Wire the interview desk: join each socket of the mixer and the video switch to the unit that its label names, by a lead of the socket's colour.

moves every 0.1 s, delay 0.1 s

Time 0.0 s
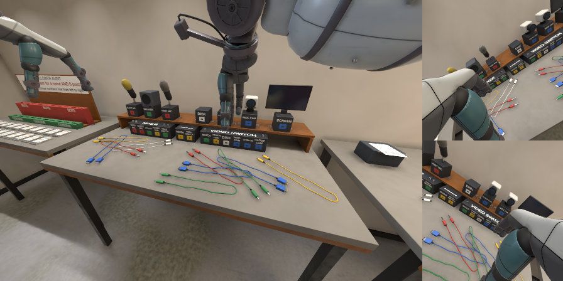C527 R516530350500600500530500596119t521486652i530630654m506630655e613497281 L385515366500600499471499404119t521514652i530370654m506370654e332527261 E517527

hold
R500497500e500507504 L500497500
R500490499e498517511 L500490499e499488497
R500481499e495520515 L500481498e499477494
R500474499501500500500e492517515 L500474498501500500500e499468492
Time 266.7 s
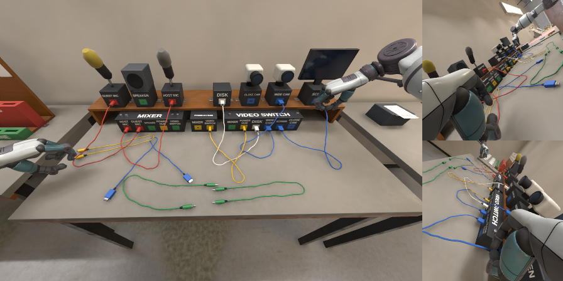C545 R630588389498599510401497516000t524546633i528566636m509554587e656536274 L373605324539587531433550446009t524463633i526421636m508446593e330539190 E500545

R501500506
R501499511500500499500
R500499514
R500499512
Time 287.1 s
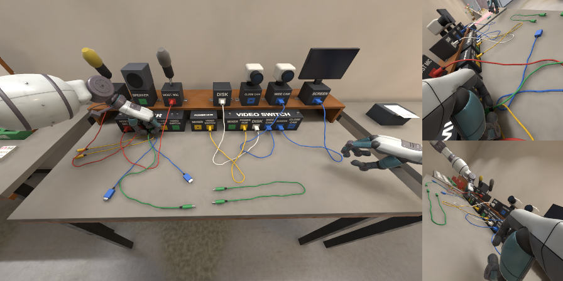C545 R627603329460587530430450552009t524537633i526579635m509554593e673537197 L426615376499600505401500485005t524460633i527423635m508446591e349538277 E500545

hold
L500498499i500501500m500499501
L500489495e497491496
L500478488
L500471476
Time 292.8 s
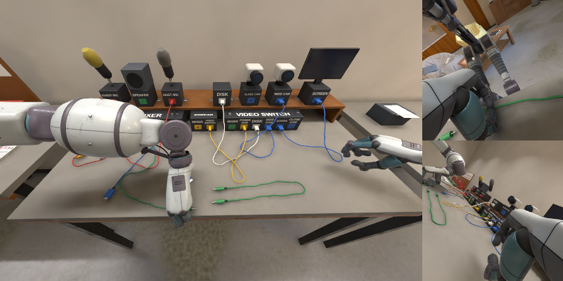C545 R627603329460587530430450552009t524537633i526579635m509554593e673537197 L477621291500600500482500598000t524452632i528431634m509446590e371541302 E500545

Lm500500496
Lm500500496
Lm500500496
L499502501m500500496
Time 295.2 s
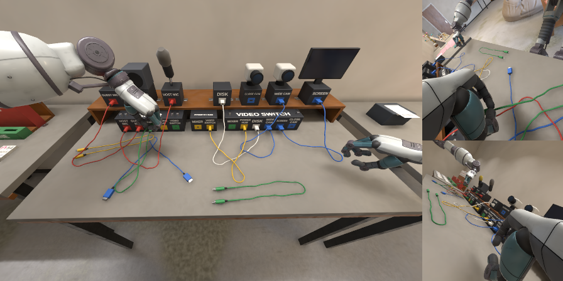C545 R628603329460587530430450552009t524537633i526579635m509554593e673536197 L439588356493599509403491523000t524452633i528431635m509446586e349526276 E500545

L460502541503474502500e496496494
L463501540503475503500e499495498
L472503537502481503500e503498504
L482504534502488502500e507498511
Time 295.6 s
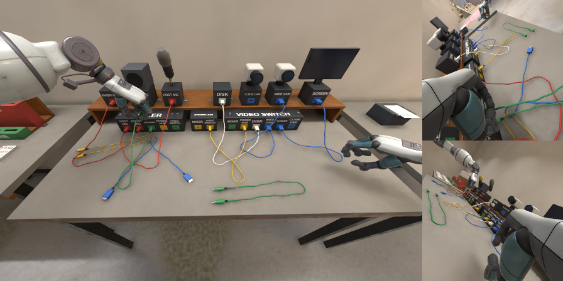C545 R628603329460587530430450552009t524537633i526579635m509554593e673536197 L423589372487599508402488488000t524452633i528431635m509446586e347526273 E500545

L492506529501495501500
L498506524
L501504513
L501501505
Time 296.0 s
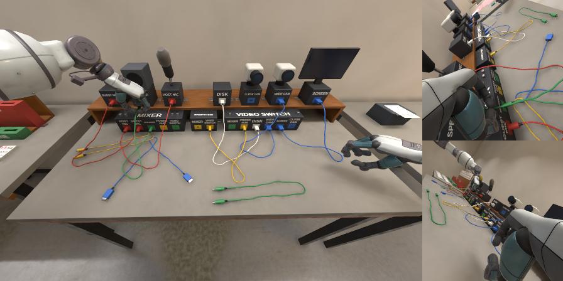C545 R627603329460587530430450552009t524537633i526579635m509554593e673536197 L418590384485599507404487477000t524452633i528431635m509446586e350526278 E500545

Lm500500499
Lm500500498
Lm500500497
L501499503m500499497
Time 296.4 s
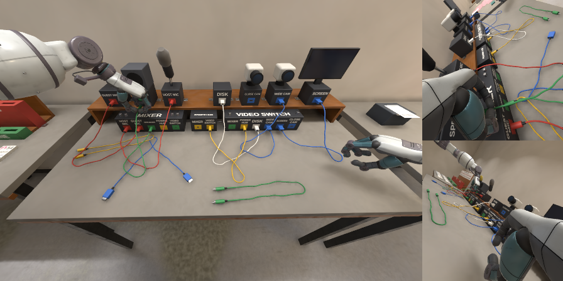C545 R627603329460587530430450552009t524537633i526579635m509554593e673536197 L418591385484598507404486477000t524452633i528431635m509446585e351526280 E500545

L501497508
L501496511
L501498511
L501498510
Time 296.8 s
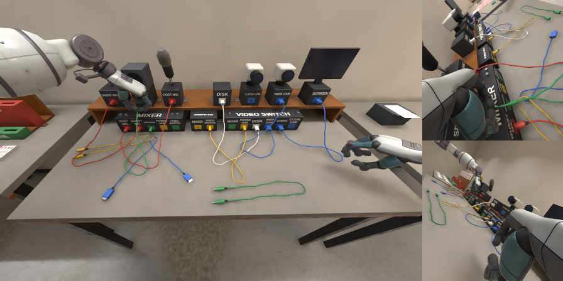C545 R627603329460587530430450552009t524537633i526579635m509554593e673536197 L418590388484598507404486477000t524452633i528431635m509445582e352526281 E500545

L500496508
L500495505
hold
Lm500500499
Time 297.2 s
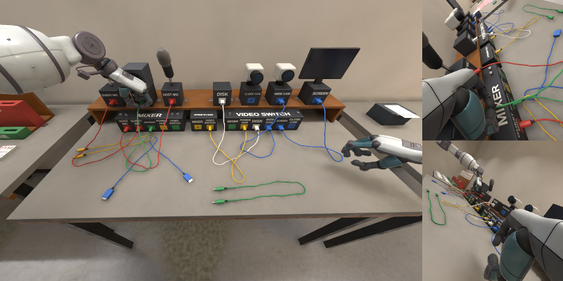C545 R627603329460587530430450552009t524537633i526579635m509554593e673536197 L418588391484598507404486477000t524452633i528431635m509445582e354526284 E500545

hold
hold
L500500501502501500500m500501501
L500500501503503501500m500501503
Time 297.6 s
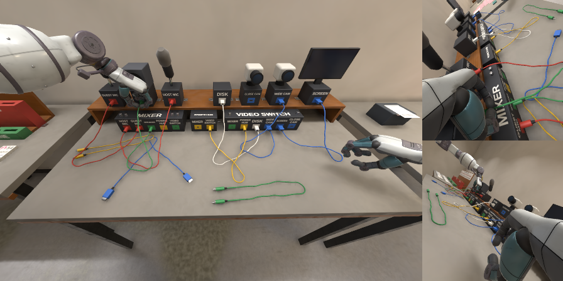C545 R627603329460587530430450552009t524537633i526579635m509554593e673536197 L418588391484598507404486477000t524452633i528431635m509445581e354526284 E500545

L500500501504504501500m500501504
L500500501505504501500m500500504e497497496
L500500501505503501500t500496498i500503498
L499500501505503501500i500504498
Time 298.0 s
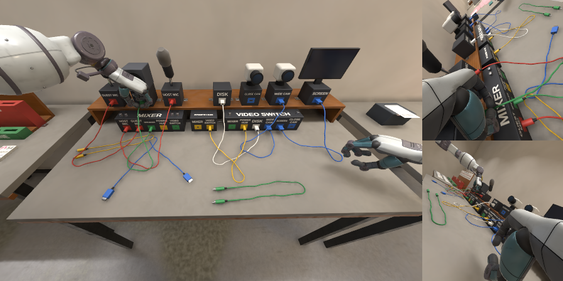C545 R627603329460587530430450552009t524537633i526579635m509554593e673536197 L418588391484598513403486481000t525452633i528431635m509446585e353526283 E500545

L499500501505504501500t500495497
L499500502504504501500t500494497i501505498
L500499504504503501500
L500499506503502501500t500493497i501506497m500500499
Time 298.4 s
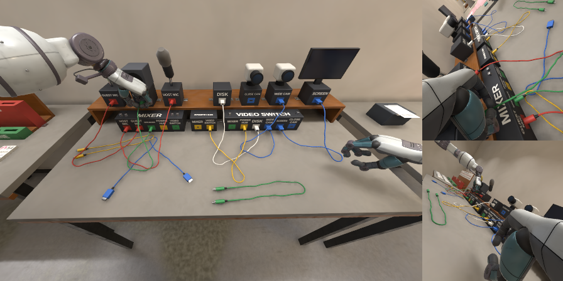C545 R627603329460587530430450552009t524537633i526579635m509554593e673536197 L418588391483597520402486484000t525452633i527431635m509446586e352526281 E500545

L499498510502501500500
L499498513t500492496i501507496m500500498
L499496513
L499495510t500491496i501508496m500500498
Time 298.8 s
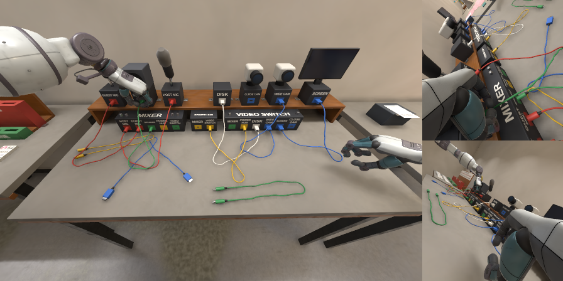C545 R627603329460587530430450552009t524537633i526579635m509554593e673536197 L418588394483596523402486486000t525452633i528431635m509445585e353526282 E500545

L496496510
L495498511t500490495i501509495
L496500511
L498501511t500489494i502510494m500500499
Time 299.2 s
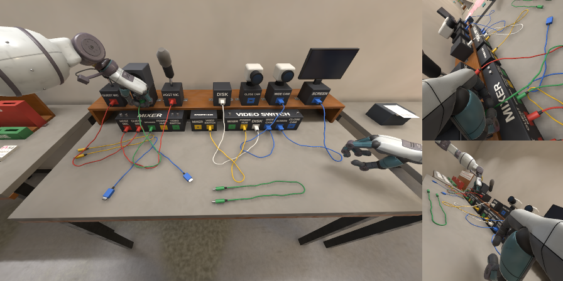C545 R627603329460587530430450551009t524537633i526579635m509554593e673536197 L418588395483596523402486487000t526451633i527431635m509445584e353527283 E500545

L500499511
L501497511t500488494i502511494m500499498
L499497511
L498497511
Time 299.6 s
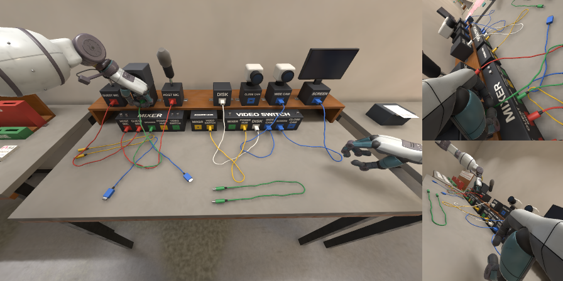C545 R628603329460587530430450552009t524537633i526579635m509554593e674536197 L418589395483596523402486487000t526451633i528431635m509445582e353527283 E500545

L497497511t500487493i502512493m500500498
hold
Lt501486493i503513493
hold
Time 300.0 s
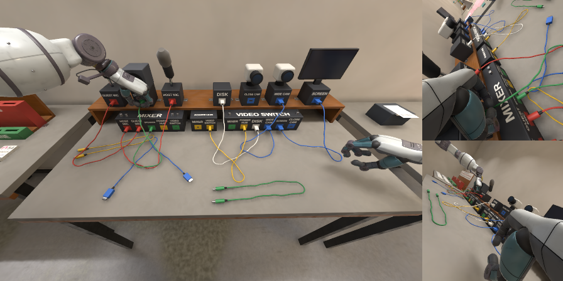C545 R627603329460587530430450551009t524537633i526579635m509554593e673536198 L418589395483596523402486487000t526451633i527431635m509445580e353527283 E500545

hold
R497501501499501499500 L499499507
R483498500495504494500t500498500i500502500 L498501501t495489494i495509495
R466495499491507488500 L497503495t496491495i495508495e495498494
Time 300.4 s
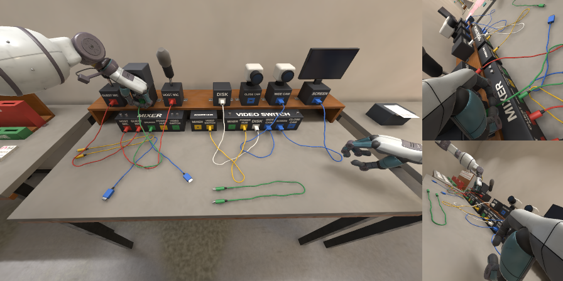C545 R627603329461587530430451552009t524537633i526579635m509554593e673536197 L418588396483596523402486486000t531451633i535432635m509445580e353527283 E500545

R458491499490509486500 L497504495500500500500t496496497i496505497m500500503
R460491499490510487500 Lt497505500i498497499m500501508
R464491499491510488500 Lt498511501i498491500m500502510
R463493501491510490500 L499498496t498512501i498490500m500501509
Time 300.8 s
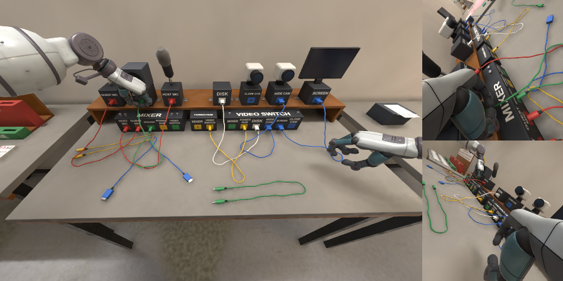C545 R616601328477595523430467563011t524536633i526581635m509554593e673531196 L417588394483596524402486486000t526450632i528431635m509445581e352526281 E500545

R461492504492511491500 L499492490t499509501i498492501m500500506
R460492506493512492500 L500487484t500501500i499500500
R459491509495514493500 L496484478500499498500t501501500i500499500
R456492513496516495500 L489483472499497496500e482498472
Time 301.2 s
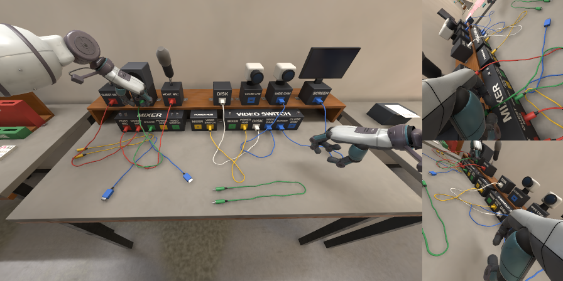C545 R599598329495599512438487577012t524536633i526581635m509554593e674531205 L417586390483596523402486486008t524462633i526421635m509446592e350525278 E500545

R452491517497518496500 L481482466498495492500i500499500e477500462
R449490520498520497500 L473484460497494489500t500501500e473505452
R446490521498521497500 L467486456497492486500e471512443
R445491519498521497500 L464489454497491484500e473515438
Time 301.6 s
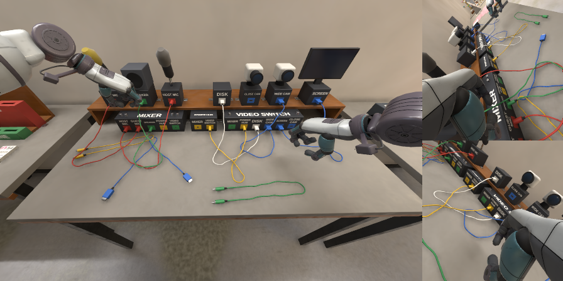C545 R581595335503600507458494590012t524536633i526581635m509554593e673540227 L411579377490597521402495480009t524462633i526420635m509446593e342526264 E500545

R445493515498521496500 L464494454498490484500e476516435
R445495510498521496500 L464502455498490484500e480516433
R443498505498520497500e456513587 L465511455499490485500
R442501499498520497500e448508585 L465520456500490485500
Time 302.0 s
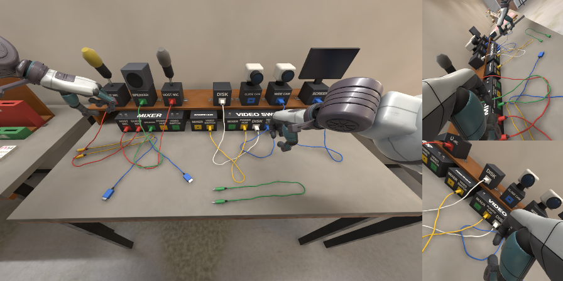C545 R560591341507600503486498599012t524536633i526581635m509554593e662552261 L398576359508598519407514467009t524463633i526421635m509446593e332532238 E500545

R442503495498520496500e440509582 L467527457501490485500
R442506489498520496500e435505577 L468533459501491486500
R443509486498520497500e432486571 L470537462502491487500
R444511482498519497500e430470565 L471539463502491487500
